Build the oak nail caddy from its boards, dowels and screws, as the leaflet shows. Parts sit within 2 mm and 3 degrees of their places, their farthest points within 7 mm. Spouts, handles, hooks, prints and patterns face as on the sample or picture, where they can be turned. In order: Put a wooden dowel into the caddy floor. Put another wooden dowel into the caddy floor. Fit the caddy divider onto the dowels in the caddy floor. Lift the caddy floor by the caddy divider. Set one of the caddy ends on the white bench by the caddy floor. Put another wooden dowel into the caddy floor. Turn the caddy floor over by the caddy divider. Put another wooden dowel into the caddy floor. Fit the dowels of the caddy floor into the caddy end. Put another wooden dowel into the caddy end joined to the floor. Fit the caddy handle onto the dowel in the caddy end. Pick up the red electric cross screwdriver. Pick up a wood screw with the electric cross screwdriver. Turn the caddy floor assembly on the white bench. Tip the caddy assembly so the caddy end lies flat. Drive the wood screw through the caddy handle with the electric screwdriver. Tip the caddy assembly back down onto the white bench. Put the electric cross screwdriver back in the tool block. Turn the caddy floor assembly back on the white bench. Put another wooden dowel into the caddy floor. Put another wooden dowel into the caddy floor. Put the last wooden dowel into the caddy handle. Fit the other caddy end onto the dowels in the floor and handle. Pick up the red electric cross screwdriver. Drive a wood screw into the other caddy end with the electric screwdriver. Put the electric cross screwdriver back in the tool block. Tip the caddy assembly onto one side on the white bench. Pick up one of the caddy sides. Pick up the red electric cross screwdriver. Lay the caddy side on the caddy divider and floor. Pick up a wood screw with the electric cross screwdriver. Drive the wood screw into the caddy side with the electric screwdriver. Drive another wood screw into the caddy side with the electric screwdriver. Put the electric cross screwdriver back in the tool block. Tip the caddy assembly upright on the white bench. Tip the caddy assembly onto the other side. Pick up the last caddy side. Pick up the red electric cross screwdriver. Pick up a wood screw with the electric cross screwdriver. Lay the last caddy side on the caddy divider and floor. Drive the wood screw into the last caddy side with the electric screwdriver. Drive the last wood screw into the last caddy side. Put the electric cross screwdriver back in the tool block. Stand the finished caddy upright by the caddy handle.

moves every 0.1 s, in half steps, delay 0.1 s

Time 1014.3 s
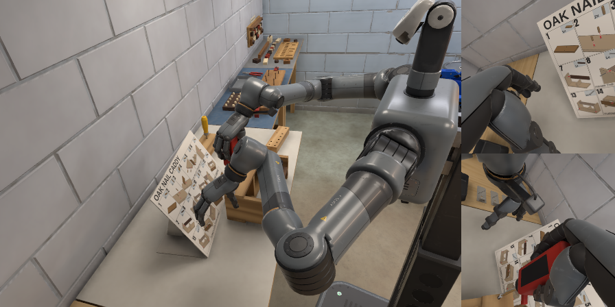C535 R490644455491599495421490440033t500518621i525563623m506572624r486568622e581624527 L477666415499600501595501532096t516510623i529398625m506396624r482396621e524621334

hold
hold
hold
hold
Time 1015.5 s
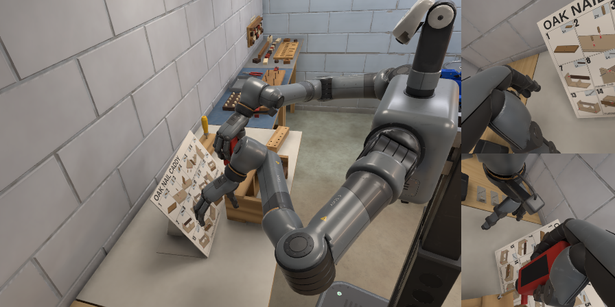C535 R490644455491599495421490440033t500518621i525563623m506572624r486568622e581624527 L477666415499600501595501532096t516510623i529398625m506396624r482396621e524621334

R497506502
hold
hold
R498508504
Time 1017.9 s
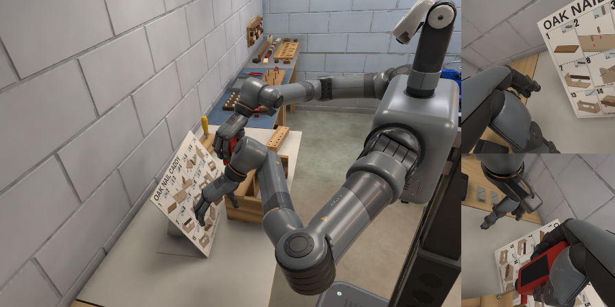C535 R490644456491599495421490440033t500518621i525563623m506572624r486568622e581624527 L477666415499600501595501532096t516510623i529398625m506396624r482396621e524621334

hold
hold
hold
Rt518552478
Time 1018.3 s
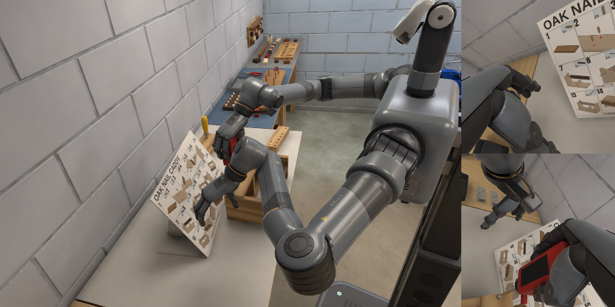C535 R490644456491599495421490440033t500518621i525563623m506572624r486568622e581624527 L477666415499600501595501532096t516510623i529398625m506396624r482396621e524621334

hold
hold
hold
hold
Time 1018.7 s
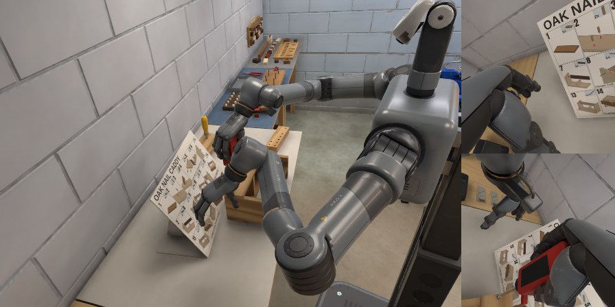C535 R490644456491599495421490440032t499518621i525563623m506572624r486568622e581624527 L477666415499600501595501532096t516510623i529398625m506396624r482396621e524621334

hold
hold
hold
hold
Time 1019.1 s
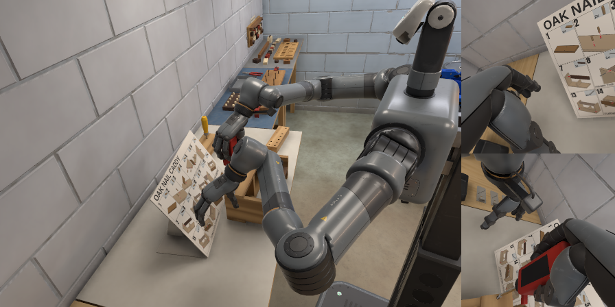C535 R490644456491599495421490440032t499518621i525563623m506572624r486568622e581624527 L477666415499600501595501532096t516510623i529398625m506396624r482396621e524621334

hold
hold
hold
hold
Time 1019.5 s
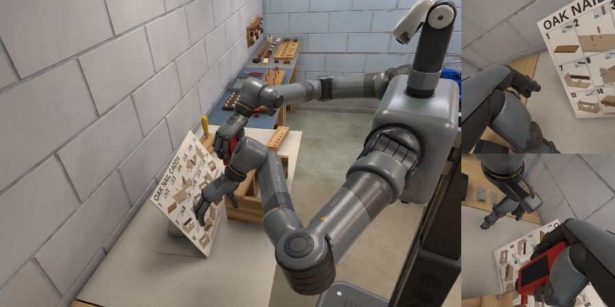C535 R490644456491599495421490440032t499518621i525563623m506572624r486568622e581624527 L477666415499600501595501532096t516510623i529398625m506396624r482396621e524621334

hold
hold
hold
hold
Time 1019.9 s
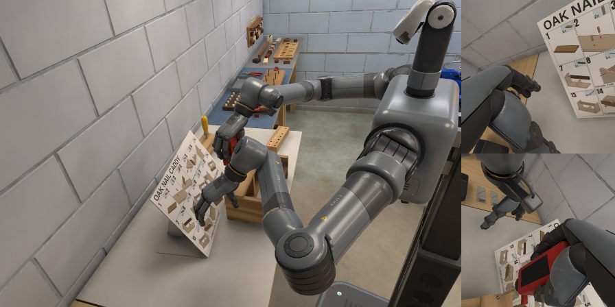C535 R490644456491599495421490440032t499518621i525563623m506572624r486568622e581624527 L477666415499600501595501532096t516510623i529398625m506396624r482396621e524621334

hold
hold
hold
hold
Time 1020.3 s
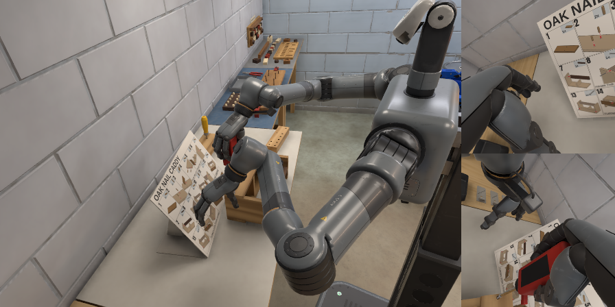C535 R490644456491599495421490440032t499518621i525563623m506572624r486568622e581624527 L477666415499600501595501532096t516510623i529398625m506396624r482396621e524621334

hold
hold
hold
hold
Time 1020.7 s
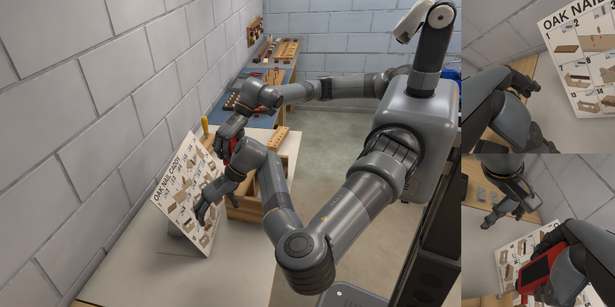C535 R490644456491599495421490440032t499518621i525563623m506572624r486568622e581624527 L477666415499600501595501532096t516510623i529398625m506396624r482396621e524621334

hold
hold
hold
hold
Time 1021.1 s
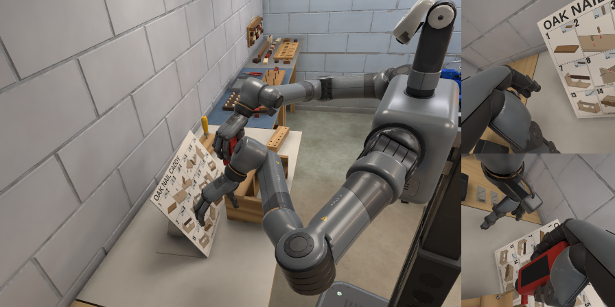C535 R490644456491599495421490440032t499518621i525563623m506572624r486568622e581624527 L477666415499600501595501532096t516510623i529398625m506396624r482396621e524621334

hold
hold
hold
hold
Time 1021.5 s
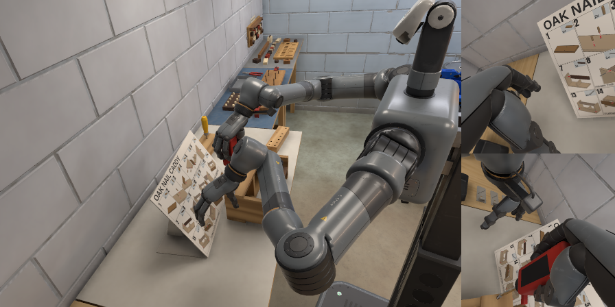C535 R490644456491599495421490440032t499518621i525563623m506572624r486568622e581624527 L477666415499600501595501532096t516510623i529398625m506396624r482396621e524621334

hold
hold
hold
hold
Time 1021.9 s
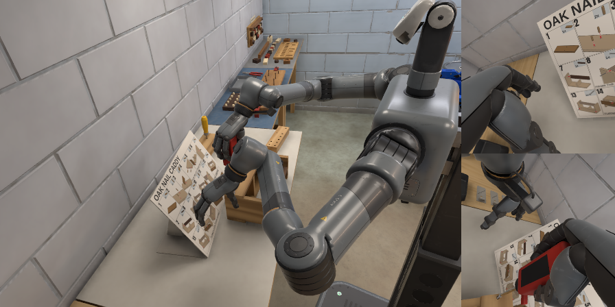C535 R490644456491599495421490440032t499518621i525563623m506572624r486568622e581624527 L477666415499600501595501532096t516510623i529398625m506396624r482396621e524621334

hold
hold
hold
hold
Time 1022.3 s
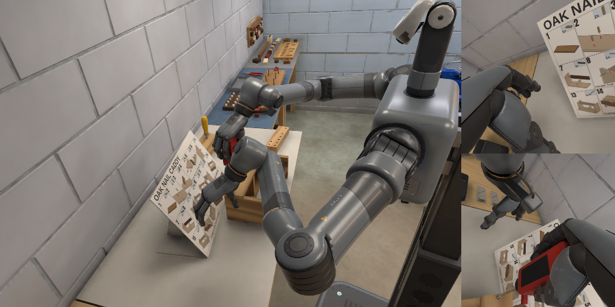C535 R490644456491599495421490440032t499518621i525563623m506572624r486568622e581624527 L477666415499600501595501532096t516510623i529398625m506396624r482396621e524621334

hold
hold
hold
Rt520553478i498476489
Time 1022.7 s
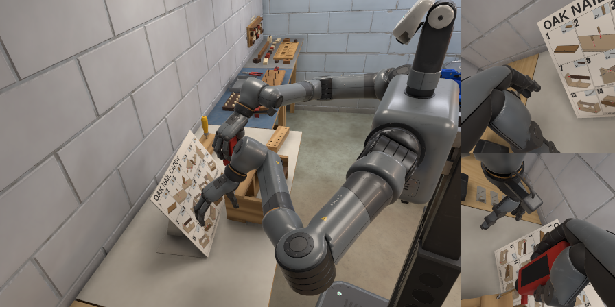C535 R490644456491599495421490440032t499518621i525563623m506572624r486568622e581624527 L477666415499600501595501532096t516510623i529398625m506396624r482396621e524621334

hold
hold
hold
hold
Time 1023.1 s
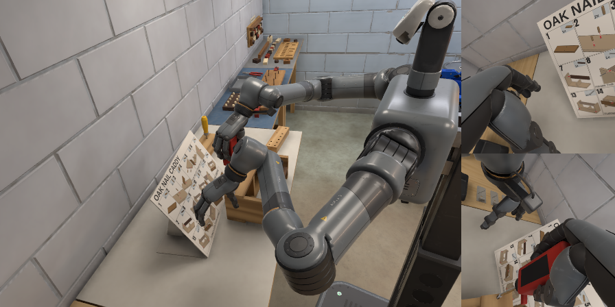C535 R490644456491599495421490440033t500518621i525563623m506572624r486568622e581624527 L477666415499600501595501532096t516510623i529398625m506396624r482396621e524621334

hold
hold
hold
hold
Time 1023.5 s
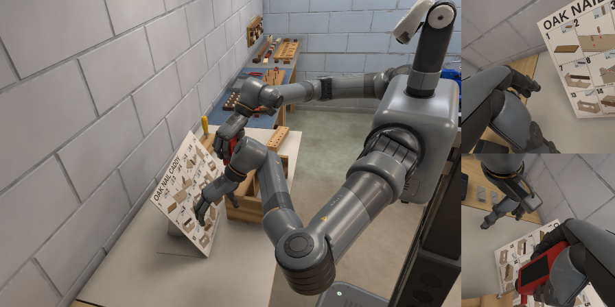C535 R490644456491599495421490440033t500518621i525563623m506572624r486568622e581624527 L477666415499600501595501532096t516510623i529398625m506396624r482396621e524621334

hold
hold
hold
hold
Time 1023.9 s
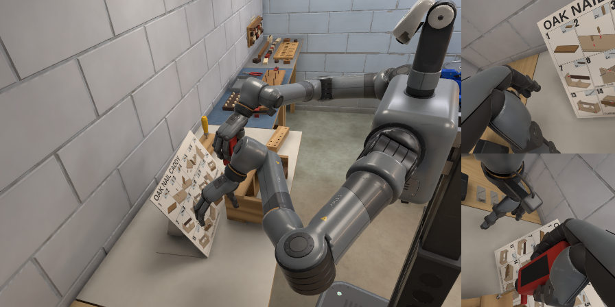C535 R490644456491599495421490440033t500518621i525563623m506572624r486568622e581624527 L477666415499600501595501532096t516510623i529398625m506396624r482396621e524621334

hold
hold
hold
hold
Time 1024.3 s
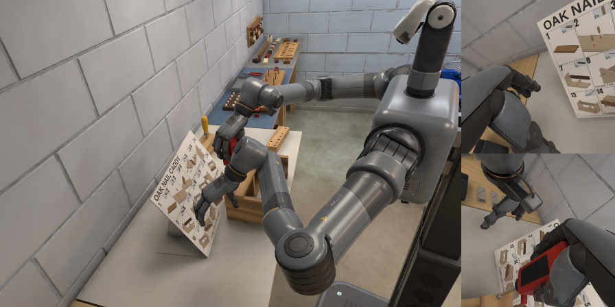C535 R490644456491599495421490440033t500518621i525563623m506572624r486568622e581624527 L477666415499600501595501532096t516510623i529398625m506396624r482396621e524621334

hold
hold
hold
hold
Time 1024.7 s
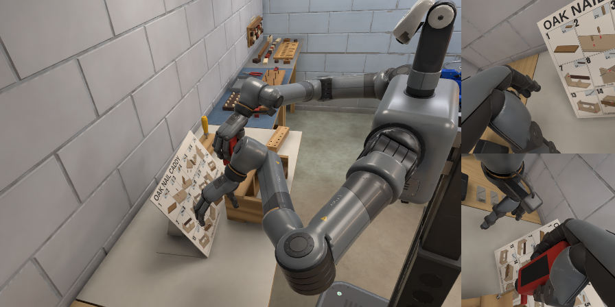C535 R490644456491599495421490440033t500518621i525563623m506572624r486568622e581624527 L477666415499600501595501532096t516510623i529398625m506396624r482396621e524621334

hold
hold
hold
hold
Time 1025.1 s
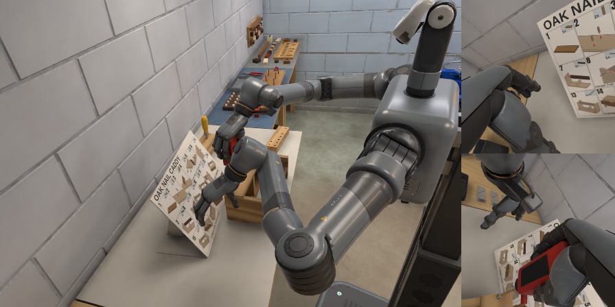C535 R490644456491599495421490440033t500518621i525563623m506572624r486568622e581624527 L477666415499600501595501532096t516510623i529398625m506396624r482396621e524621334

hold
hold
hold
hold
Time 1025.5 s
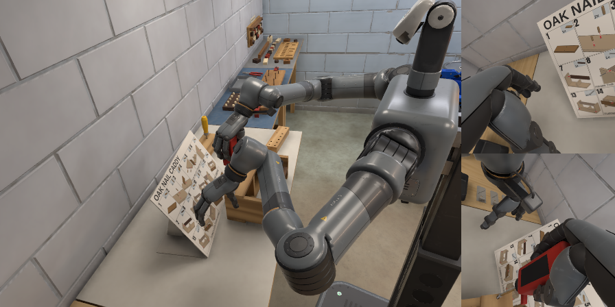C535 R490644456491599495421490440033t500518621i525563623m506572624r486568622e581624527 L477666415499600501595501532096t516510623i529398625m506396624r482396621e524621334

hold
hold
hold
hold
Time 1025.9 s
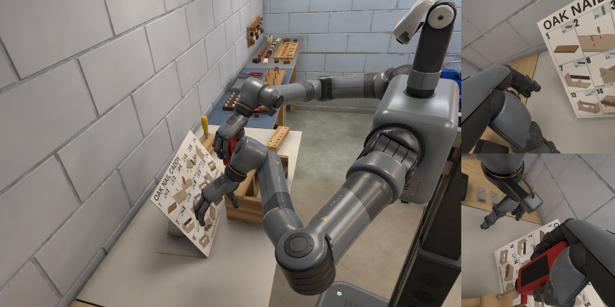C535 R490644456491599495421490440033t500518621i525563623m506572624r486568622e581624527 L477666415499600501595501532096t516510623i529398625m506396624r482396621e524621334

hold
hold
hold
hold
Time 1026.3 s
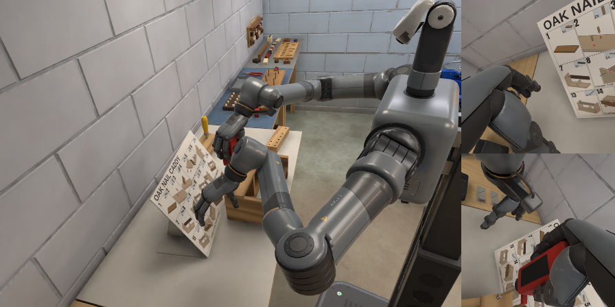C535 R490644456491599495421490440033t500518621i525563623m506572624r486568622e581624527 L477666415499600501595501532096t516510623i529398625m506396624r482396621e524621334

hold
hold
hold
hold
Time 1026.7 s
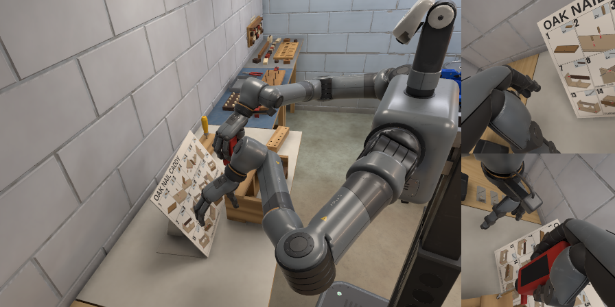C535 R490644456491599495421490440033t500518621i525563623m506572624r486568622e581624527 L477666415499600501595501532096t516510623i529398625m506396624r482396621e524621334

hold
hold
hold
Rt518553478
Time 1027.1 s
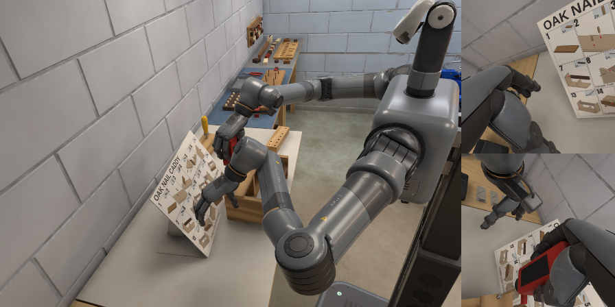C535 R490644456491599495421490440033t500518621i525563623m506572624r486568622e581624527 L477666415499600501595501532096t516510623i529398625m506396624r482396621e524621334

hold
hold
hold
hold
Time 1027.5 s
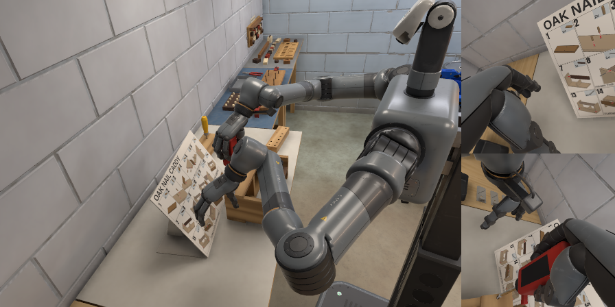C535 R490644456491599495421490440032t499518621i525563623m506572624r486568622e581624527 L477666415499600501595501532096t516510623i529398625m506396624r482396621e524621334

hold
hold
hold
hold
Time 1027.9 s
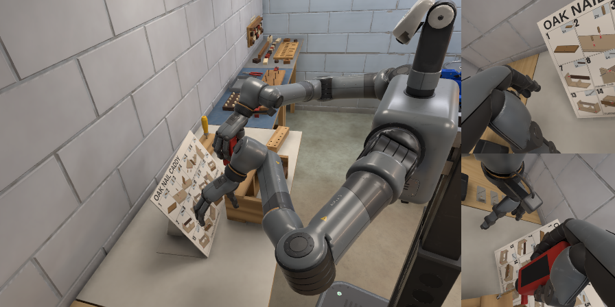C535 R490644456491599495421490440032t499518621i525563623m506572624r486568622e581624527 L477666415499600501595501532096t516510623i529398625m506396624r482396621e524621334

hold
hold
hold
hold
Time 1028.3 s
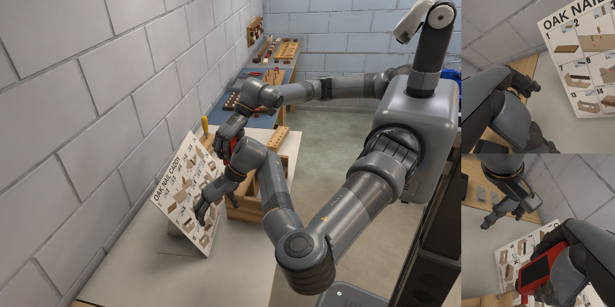C535 R490644456491599495421490440032t499518621i525563623m506572624r486568622e581624527 L477666415499600501595501532096t516510623i529398625m506396624r482396621e524621334

hold
hold
hold
R497510502
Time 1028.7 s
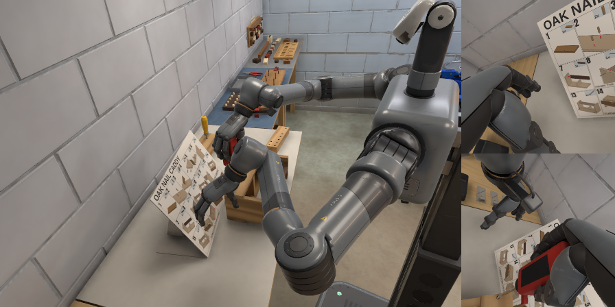C535 R490644456491599495421490440032t499518621i525563623m506572624r486568622e581624527 L477666415499600501595501532096t516510623i529398625m506396624r482396621e524621334

hold
hold
R498510504
hold
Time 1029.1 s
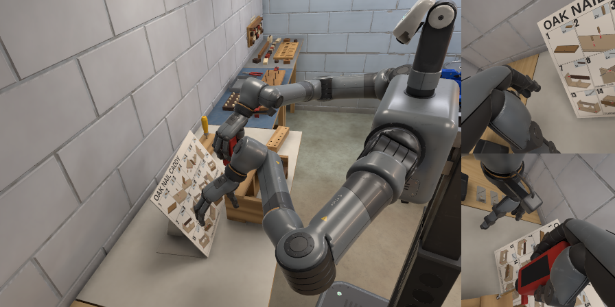C535 R490644456491599495421490440032t499518621i525563623m506572624r486568622e580624526 L477666415499600501595501532096t516510623i529398625m506396624r482396621e524621334

R496510505
hold
hold
R497512502
